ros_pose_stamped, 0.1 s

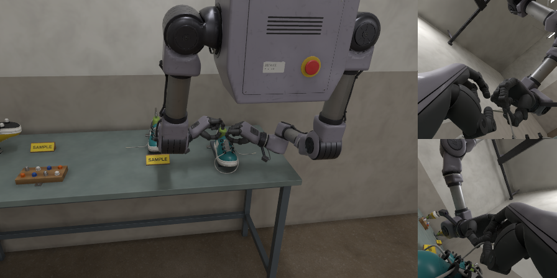R 411 13 940, 47 81 -34, -19 47 86, 0, tips 16 39 109, 21 51 110, 5 43 68, -12 41 60, -27 39 54. L 421 27 965, 9 -94 -32, 1 32 -95, 6, tips 15 -31 109, 22 -61 110, 5 -43 74, -11 -40 66, -27 -38 59. Base. Camera -737 297 1496, 89 -16 -43, -17 -99 3
right_pose: {position: {x: 0.4106, y: 0.0130, z: 0.9402}, orientation: {x: 0.046, y: 0.817, z: 0.513, w: 0.260}}
right_gripper: {position: 0.0000}
right_thumb: {thumb_x: 0.0157, thumb_y: 0.0391, thumb_z: 0.1090}
right_index: {index_x: 0.0212, index_y: 0.0512, index_z: 0.1103}
right_middle: {middle_x: 0.0050, middle_y: 0.0435, middle_z: 0.0682}
right_ring: {ring_x: -0.0115, ring_y: 0.0412, ring_z: 0.0599}
right_little: {little_x: -0.0273, little_y: 0.0386, little_z: 0.0544}
left_pose: {position: {x: 0.4211, y: 0.0267, z: 0.9648}, orientation: {x: -0.023, y: 0.813, z: -0.581, w: 0.040}}
left_gripper: {position: 0.0061}
left_thumb: {thumb_x: 0.0152, thumb_y: -0.0311, thumb_z: 0.1087}
left_index: {index_x: 0.0222, index_y: -0.0612, index_z: 0.1095}
left_middle: {middle_x: 0.0050, middle_y: -0.0434, middle_z: 0.0743}
left_ring: {ring_x: -0.0113, ring_y: -0.0404, ring_z: 0.0655}
left_little: {little_x: -0.0271, little_y: -0.0377, little_z: 0.0594}
base: {forward: 0.0000, left: 0.0000, turn_left: 0.000}

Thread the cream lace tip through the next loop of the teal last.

right_pose: {position: {x: 0.4065, y: 0.0081, z: 0.9347}, orientation: {x: 0.073, y: 0.851, z: 0.479, w: 0.203}}
right_thumb: {thumb_x: 0.0158, thumb_y: 0.0431, thumb_z: 0.1071}
right_index: {index_x: 0.0212, index_y: 0.0469, index_z: 0.1075}
right_middle: {middle_x: 0.0050, middle_y: 0.0435, middle_z: 0.0679}
right_ring: {ring_x: -0.0117, ring_y: 0.0412, ring_z: 0.0600}
right_little: {little_x: -0.0276, little_y: 0.0385, little_z: 0.0545}
left_pose: {position: {x: 0.4084, y: 0.0322, z: 0.9719}, orientation: {x: -0.060, y: 0.843, z: -0.534, w: 0.031}}
left_gripper: {position: 0.0058}
left_thumb: {thumb_x: 0.0153, thumb_y: -0.0312, thumb_z: 0.1088}
left_index: {index_x: 0.0223, index_y: -0.0612, index_z: 0.1095}
left_middle: {middle_x: 0.0050, middle_y: -0.0435, middle_z: 0.0741}
left_ring: {ring_x: -0.0115, ring_y: -0.0402, ring_z: 0.0651}
left_little: {little_x: -0.0273, little_y: -0.0375, little_z: 0.0588}
base: {forward: -0.0001, left: 0.0000, turn_left: 0.000}
